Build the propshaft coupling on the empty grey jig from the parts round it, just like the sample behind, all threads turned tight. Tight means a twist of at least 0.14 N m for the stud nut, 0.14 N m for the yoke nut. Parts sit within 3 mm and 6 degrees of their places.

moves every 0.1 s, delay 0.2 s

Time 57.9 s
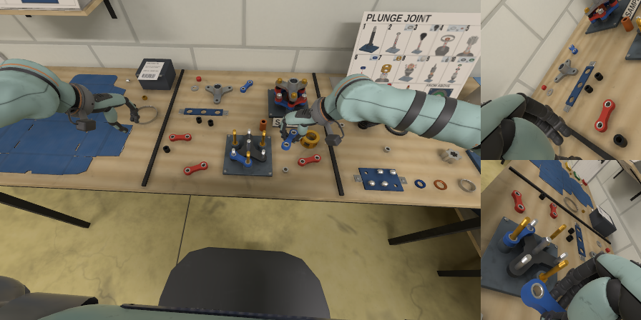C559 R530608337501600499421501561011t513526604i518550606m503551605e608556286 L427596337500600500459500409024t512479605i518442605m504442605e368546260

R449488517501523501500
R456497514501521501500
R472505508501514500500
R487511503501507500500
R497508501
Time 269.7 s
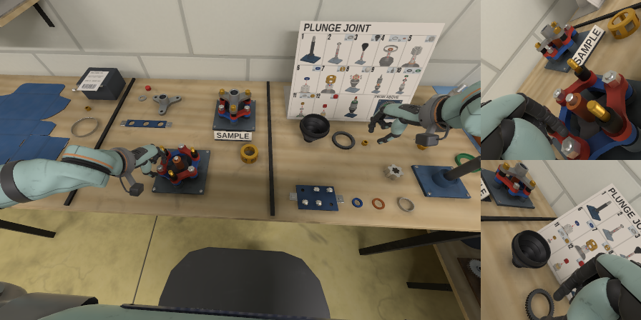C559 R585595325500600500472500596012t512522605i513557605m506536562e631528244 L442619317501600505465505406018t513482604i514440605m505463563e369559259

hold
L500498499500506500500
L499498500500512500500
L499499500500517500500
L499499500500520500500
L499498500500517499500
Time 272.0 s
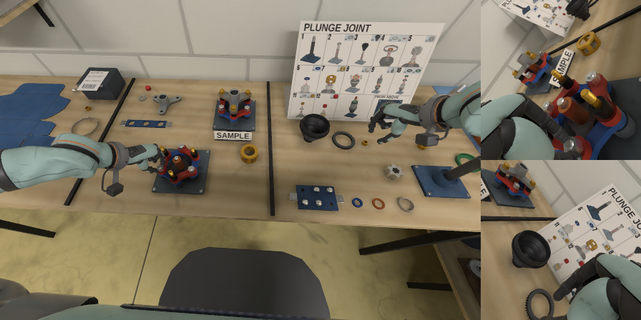C559 R585595325500600500472500596012t512522605i513557605m506536562e631528244 L442619318503600504435505424003t514473604i513450605m505463560e368551259

Lt505458472
Li511543467m500500497
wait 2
L503498498m500500498
L505498496
L506498495
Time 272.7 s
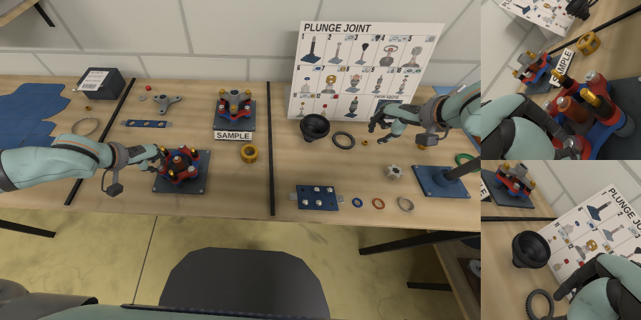C559 R585595325500600500472500596012t512522605i513557605m506536562e631528244 L442619318503600504435505424003t514471604i513449605m505463556e368551259

L507498494i511543466m500500498
hold
hold
hold
hold
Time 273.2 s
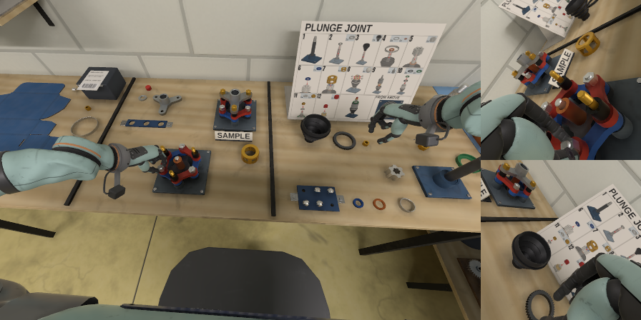C559 R585595325500600500472500596012t512522605i513557605m506536562e631528243 L443619316503600505436506424003t512471604i513448605m505463553e369552258

L503498498t505467482i508536478m500499500
L500497500t501488496i502514495m500499500
Lt500501500i500499500m500501500
Li500498500m500501500
Lt500501500i500498500
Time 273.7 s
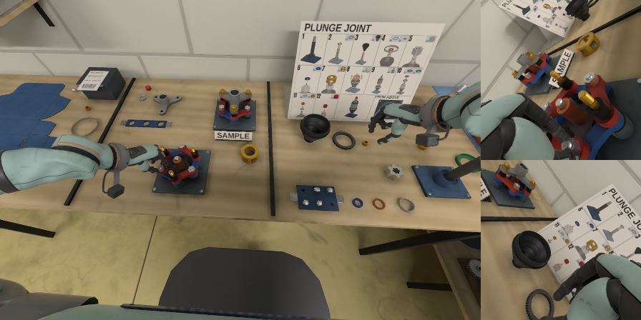C559 R585595325500600500472500596012t512522605i513557605m506536562e631528244 L442619317503600504435505424005t512473604i513448606m505463553e368551259

Lt500501500i500498500
Lt500505500i500495500m500500502
Lt500508500i500494500m500500503
Lt501506500i500496500m500500505
Lt501503500m500500505
L500495499t501500500m500500505
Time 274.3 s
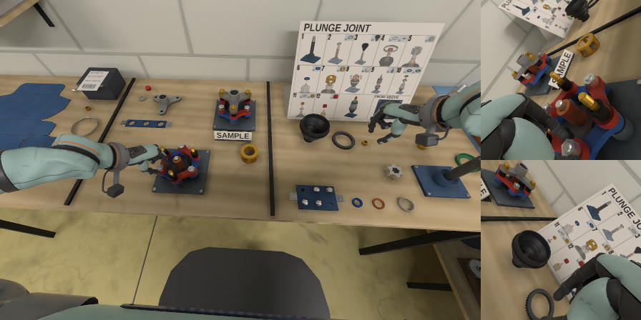C559 R585595325500600500472500596012t512522605i513557605m506536562e631528244 L442618317503600504435505424015t512480604i513441606m505463555e368551259

L500487500m500500502
L507479500499503500500m500500502
L522475500499507500500m500500502
L535479500500511500500
L545487498500514500500
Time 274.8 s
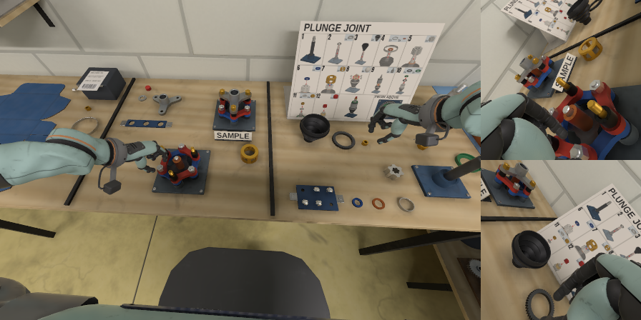C559 R585595325500600500472500596012t512522605i513557605m506536562e631528244 L445612317503600503433505426016t513481604i513440606m505464560e369549262

L543500497500514500500
L528518497500509499500
L513526498500504499500
L504522498
L500513498
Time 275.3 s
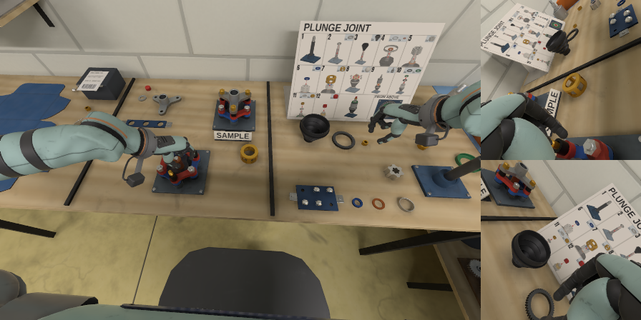C559 R585595325500600500472500596012t512522605i513557605m506536562e630528243 L463614316504600502419505441016t513481604i513440606m505464562e375563273

L499505499
hold
hold
Lt500499500i500503499
Lt500496500i500506499
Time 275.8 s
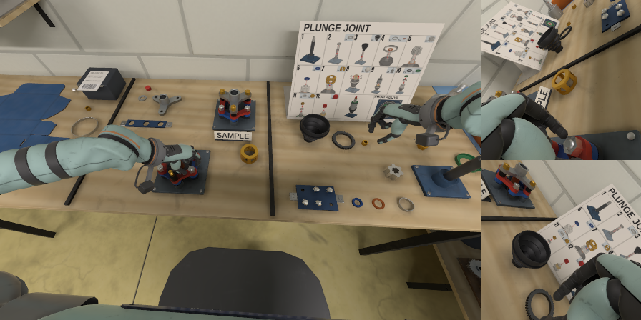C559 R585595325500600500472500596012t512522605i513557605m506536562e630528244 L464619317504600502419505442016t513481604i513440606m505464562e376566273

Li500505500
Li500504500
L500500499t499496500i500504500
Lt499496500i500505500
Lt499495500
Lt500495500i500499500
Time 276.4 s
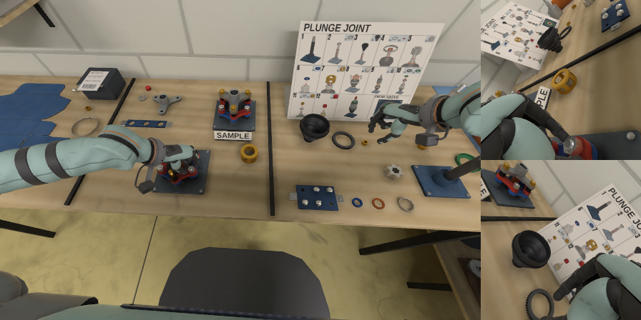C559 R585595325500600500472500596012t512522605i513557605m506536562e630528244 L464619316504600502419505442010t513478605i513447605m505464562e376566273

Lt500495500
Lt500499500i500502500
Lt502483494i503519493m500500499
Lt504467483i507534481m500500497
Lt507456471i511542468
L501499497m500500497
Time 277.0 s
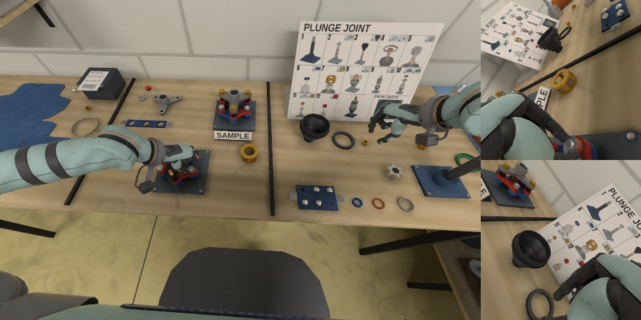C559 R585595325500600500472500596012t512522605i513557605m506536562e631528244 L464619316504600502419505442004t513473604i513450605m505464561e376566273

L502499495501500500500t506458472m500500497
L504499494
L505498493t506460473m500500497
hold
hold
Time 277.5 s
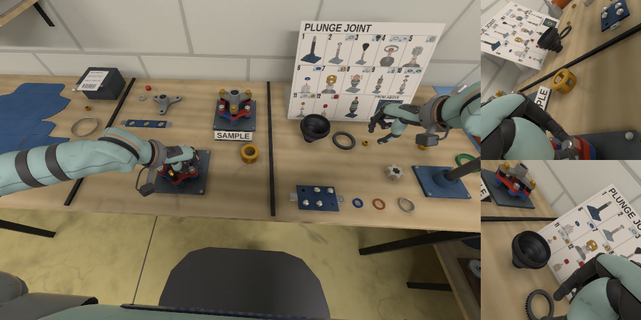C559 R585595325500600500472500596012t512522605i513557605m506536562e631528243 L465619315504600504419505441002t512471603i513448605m506463557e377567272

L505497495t506466481i508537477m500500498
L505497495499501499500t502486495i503516494m500500499
L505497496t501500500i500499500m500500501
Lt501501500
Lt501500500i500498500
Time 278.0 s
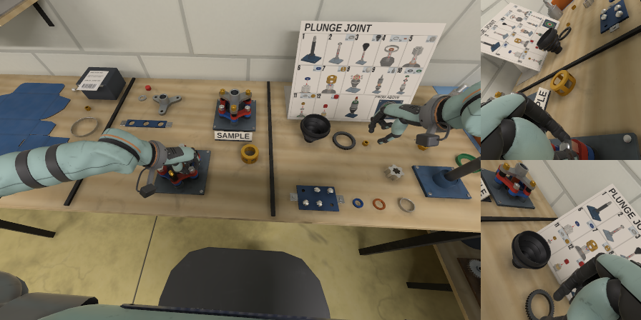C559 R585595324500600500472500596012t512522605i513557605m506536562e631528243 L466619315504600503419505442005t510473604i513448605m506463555e377567273

Lt501501499i500497500
Lt501504499i500494500m500500501
Lt501507500i500494500m500501503
Li500496500m500500504
Lt501503501m500500504
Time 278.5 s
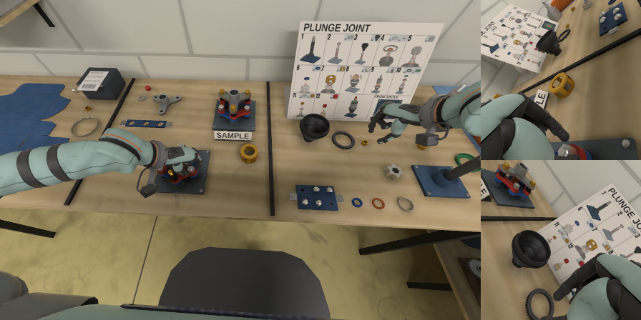C559 R585595325500600500472500596012t512522605i513557605m506536562e631528244 L466618315505600503419505442012t512478603i513443605m506464557e377567273

L499498499m500499503
Lm500500502
hold
L499499499m500500501
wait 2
L499488499
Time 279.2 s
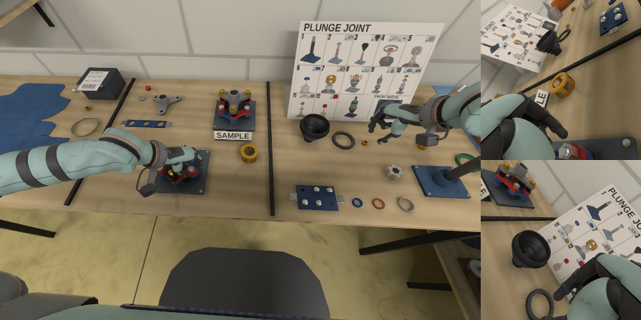C559 R585595325500600500472500596012t512522605i513557605m506536562e630528244 L466618314505600503419505442016t513481604i513441605m506464562e376567273

L498477502500498500500
L494470514500493500500
L488469527500488500500
L480483536500480500500
L475501538500475500500
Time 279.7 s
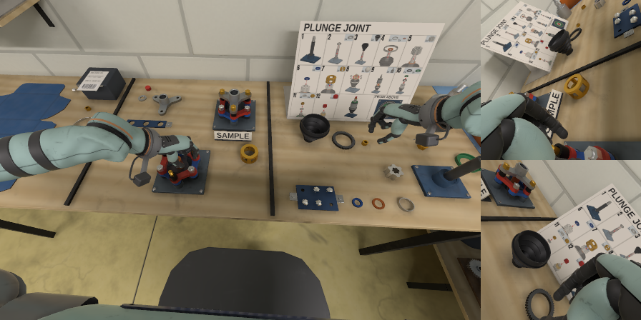C559 R585595325500600500472500596012t512522605i513557605m506536562e630528244 L463607321504600503425505434016t513481604i513441605m506464562e376559275

L479517531501479500500
L485527522501485501500
L492527511501492501500
L498520503
L500510499
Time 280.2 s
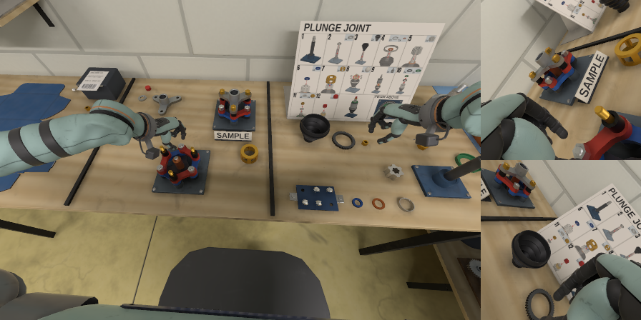C559 R585595325500600500472500596012t512522605i513557605m506536562e631528243 L454616336503600504450505414016t513481604i513441605m506464562e377565276

hold
hold
L500499499
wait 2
L500499499500495500500
L500499499500491499500
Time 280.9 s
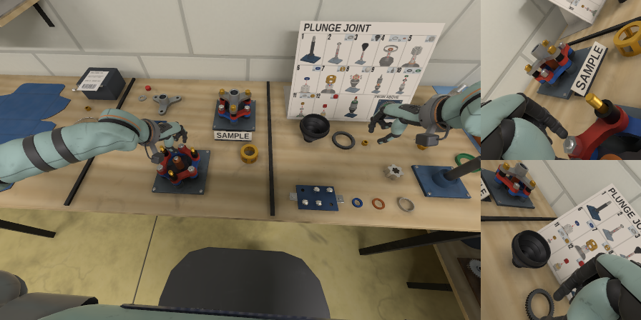C559 R585595325500600500472500596012t512522605i513557605m506536562e631528244 L454619336502600505450505414016t513481604i513441605m506464562e378567275

L500498499500491499500
L500498499500492500500
hold
L500499499501498500500
hold
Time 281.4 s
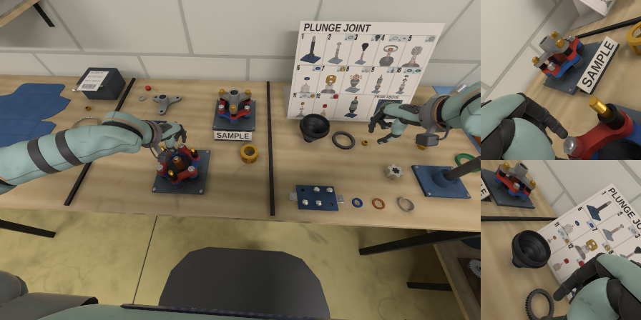C559 R585595325500600500472500596012t512522605i513557605m506536562e630528244 L454619336503600505462505408016t513481604i513441605m506464562e379569276

L500498499500500500500
hold
L499499499
Lt500497500i500503500
Lt500495500i500505500
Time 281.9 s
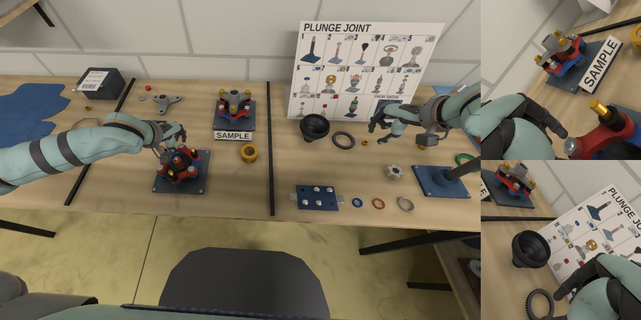C559 R585595325500600500472500596012t512522605i513557605m506536562e630528244 L454619336502600505463506407016t513481604i513441605m506464562e379570276

hold
Lt500496500i500505500
Lt500496500i500505500
Lt500496500i500505500
Lt500501500
Lt502483494i503517493m500500499
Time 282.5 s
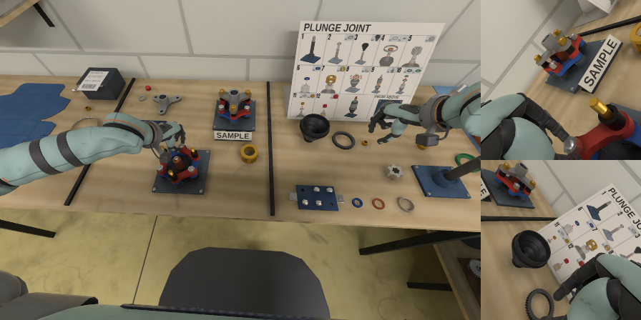C559 R585595325500600500472500596012t512522605i513557605m506536562e630528244 L454619336502600505463506407007t513475605i513447606m506464562e379570276

Lt504467483i507532481m500500497
Lt507457471i510540468
Lt506458472i509539470m500500497
L503498498t506458472i510540469m500500497
L505498497
L507498497m500500497
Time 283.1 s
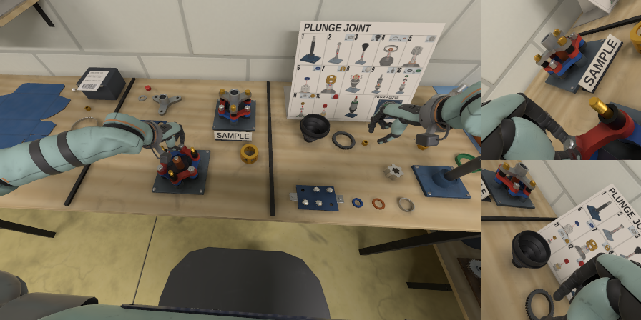C559 R585595325500600500472500596012t512522605i513557605m506536562e631528244 L454619336502600505463506407003t514472604i513449605m506463558e379570276

L508498497
hold
L507498497t508460473m500500498
hold
hold
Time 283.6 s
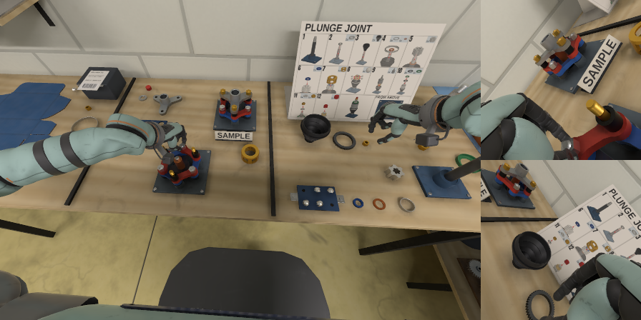C559 R585595325500600500472500596012t512522605i513557605m506536562e631528243 L455619335502600505463506407003t510471603i513449605m506463555e381571276

L505498497500511500500t511460473m500499498
L505497497500519500500
L504497497500514499500
hold
hold
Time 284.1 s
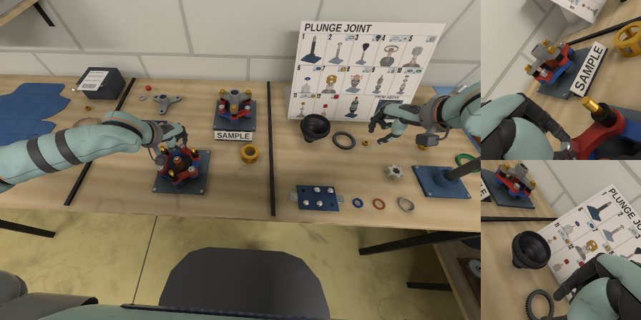C559 R585595325500600500472500596012t512522605i513557605m506536562e631528243 L455619335503600505448506415003t510471603i513449605m506462553e379567275

hold
L505498496499513500500
L505498496499522500500
L505498496500516500500
hold
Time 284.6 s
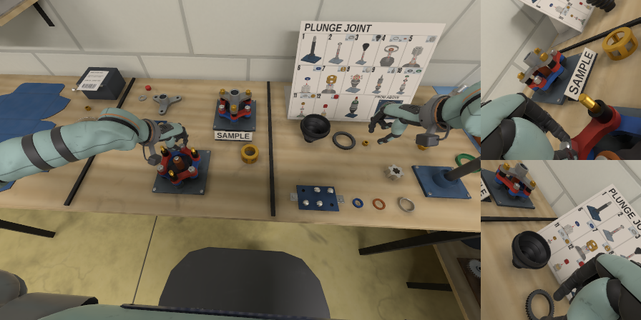C559 R585595324500600500472500596012t512522605i513557605m506536562e631528243 L455619335503600504435505424003t512471603i513448605m506462553e378564275

L505498496500502499500
hold
hold
L502497499t504469483i508535479
L500497501t501488496i502514495
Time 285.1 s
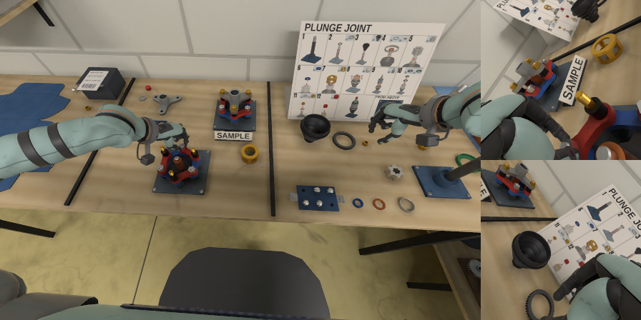C559 R585595324500600500472500596012t512522605i513557605m506536562e631528243 L455619335504600504431506427003t514471603i513448605m506462553e378564275

L500497500t499500500i500499500
Lt499501500i500498500
Lt499501499i500498500
L500498500t499501499i500498500
Lt499506500i500494500m500500502
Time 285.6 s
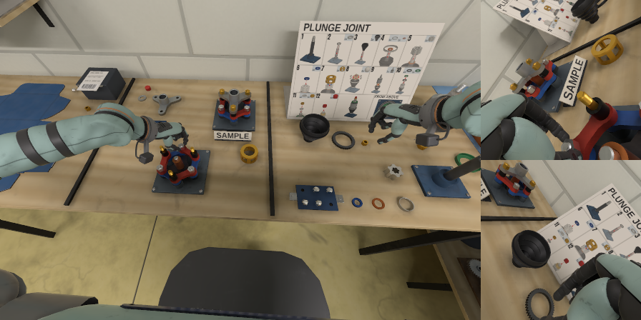C559 R585595325500600500472500596012t512522605i513557605m506536562e630528244 L455618336504600504431506428007t515474604i513446605m506462552e377563276

Lt498507500m500501505
Lt498507501i500497500m500502506
L500492499t499503501m499501506
L500482499t499500501m499500505
L499472499
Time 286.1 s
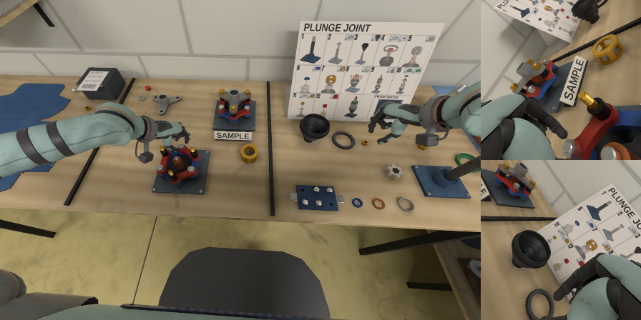C559 R585595325500600500472500596012t512522605i513557605m506536562e630528244 L455617336504600504431506428017t513482604i513441605m506464558e377563276

L499466498m500500502
L500468499
L500476499m500500501
L500486499
hold
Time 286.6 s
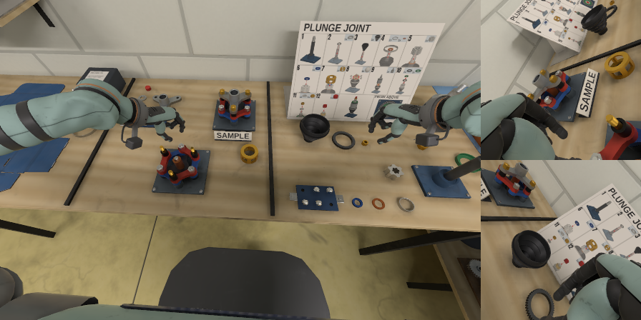C559 R585595325500600500472500596012t512522605i513557605m506536562e630528244 L455603336504600504431506428015t513481605i513441605m505464562e376554276

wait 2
Lt500502500i500498501m500500502
Lt500509501i501489501m500498513
Lt500520501i501479501m499488531
Lt500526499i503476499m498462540
Lt500522497i505481497m499450529
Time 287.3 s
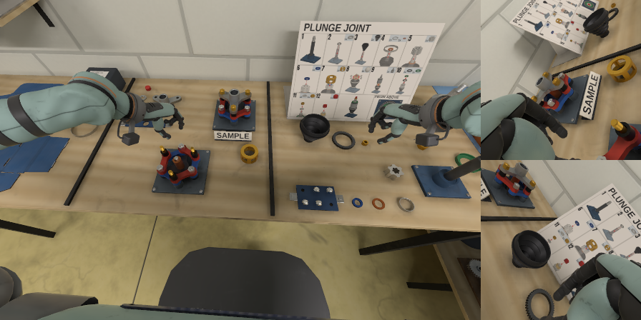C559 R585595325500600500472500596012t512522605i513557605m506536562e631528244 L455602336504600504431506428023t512485605i513434607m505464570e376553276

Lm500461512
Lm500477501
hold
Li500496499m500495500
B500502500
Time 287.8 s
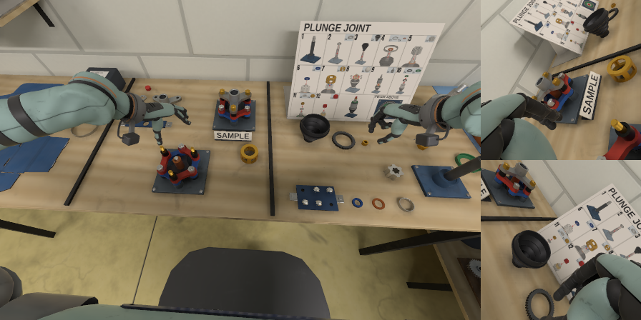C559 R585595325500600500472500596012t512522605i513557605m506536562e631528244 L455602336504600504431506428081t512510603i518415605m504413605e376553276

B500512500
B500528500
B500541500
B500548500
B501546500
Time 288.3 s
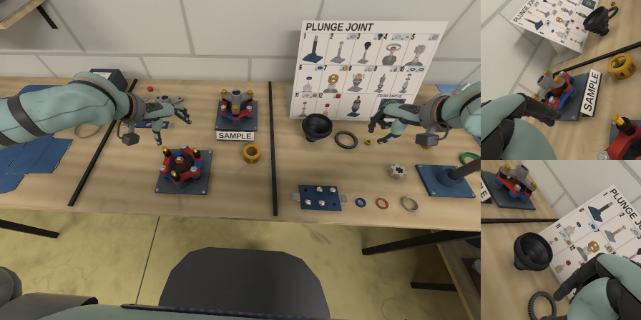C559 R584596325499600500473500596012t512522605i513557605m506536562e624528244 L453601336503600504431505428081t512510603i518412604m504410605e369553276

B501537500
B500521500
hold
hold
hold
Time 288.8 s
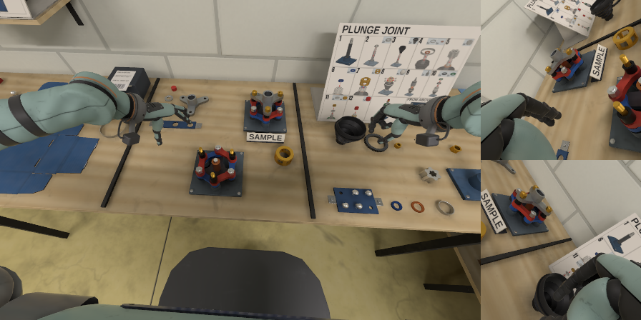C559 R587595324501600500473500596012t512522605i513557605m506536562e634528242 L456602336505600504431506428081t512510603i518412604m504410605e380553276

hold
hold
hold
hold
hold
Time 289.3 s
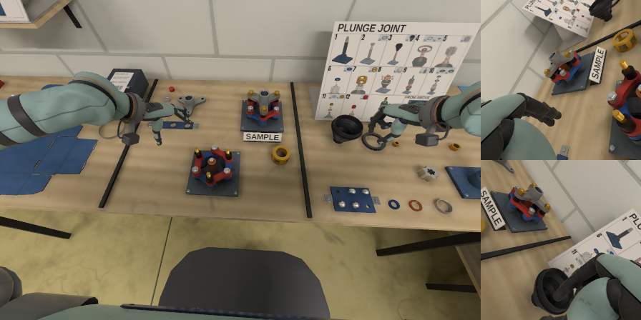C559 R585595325500600500472500596012t512522605i513557605m506536562e631528244 L455602336504600504431506428081t512510603i518411604m504410605e376553276

hold
hold
hold
hold
hold
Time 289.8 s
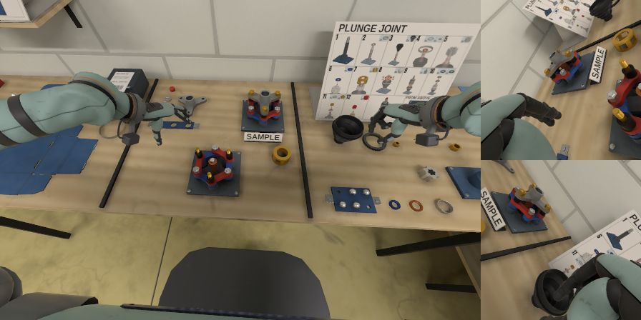C559 R585595325500600500472500596012t512522605i513557605m506536562e630528244 L455602336504600504431506428081t512510603i518411604m504410605e375553276

hold
hold
hold
L499501509500497500500t500490502i500505501m500505500
L498504520499494500500t500484502i500511501m500511500
L498507532499491500500t500484501i500512500m500512500
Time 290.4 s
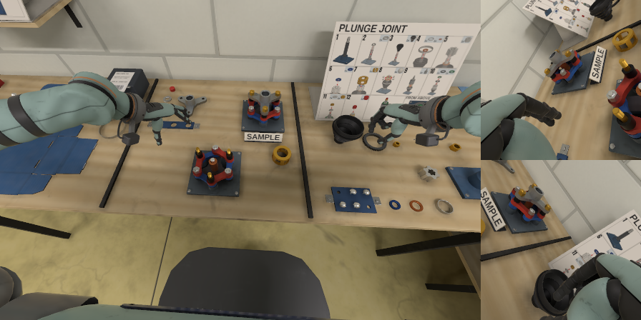C559 R585595325500600500472500596012t512522605i513557605m506536562e630528244 L455602338504600504432506427081t512509603i518413605m504411605e376554277

L498509542499488501500t500488500m500512500
L498510550499486501500t500497500i500507499m500512500
L498511554500484501500t500496500m500505500
L497512555500484501500i500506500m500505500
L497512554500484501500t501486499i500506500m500501500
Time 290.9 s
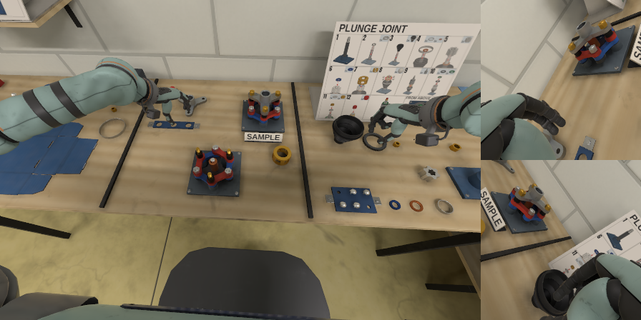C559 R585595325500600500472500596012t512522605i513557605m506536562e631528243 L454608361503600501451503413052t512493605i518428605m504429605e387561289

L497512555500484501500t500499500i500502500m500502500
L497512554500484501500t501487498i500510499m500506499
L497512549500485502500t500505500i500499500m500501500
L498512540501488502500
L499512524501492501500
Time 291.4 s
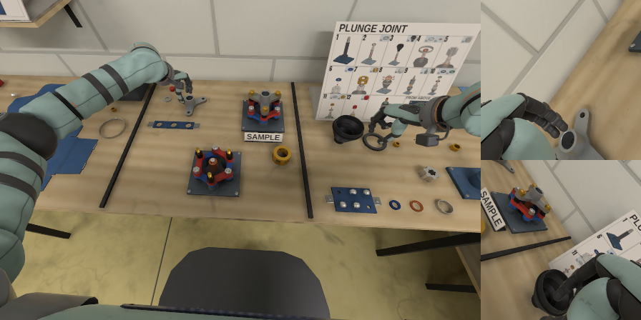C559 R585595324500600500473500596012t512522605i513557605m506536562e630528243 L453615391501600499477499403035t513482604i518437605m504433605e410566304

L499511510
L498506503
hold
hold
hold
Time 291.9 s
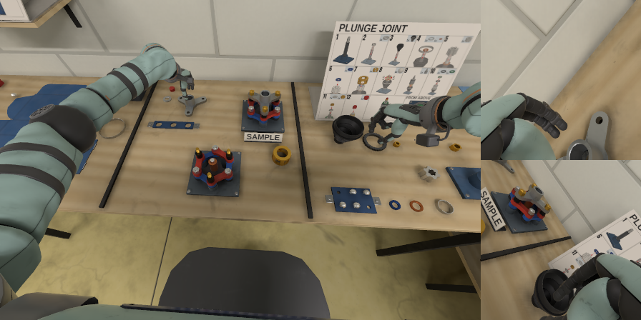C559 R585595324500600500472500596012t512522605i513557605m506536562e630528243 L452620398500600499484499401046t513490604i518432605m504431605e420567307

L500507498501500500500
L499515498
L499516499
L499513499
L499507498
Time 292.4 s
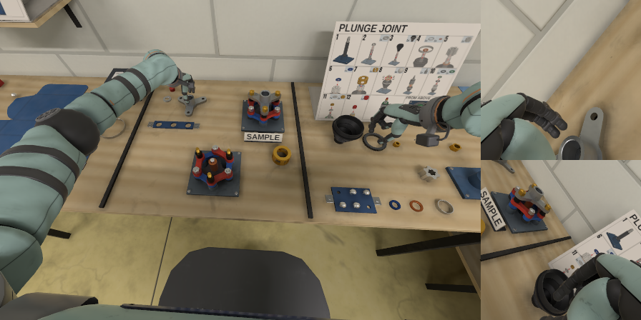C559 R585595324500600500472500596012t512522605i513557605m506536562e630528243 L452626398500600500484500401046t513490604i518432605m504431605e421570307

hold
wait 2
Lt500497500i500503500m500503500
Lt500495500i500505500m500505500
Lt500495500i500505500
L500498498t500495500i500505500m500505500
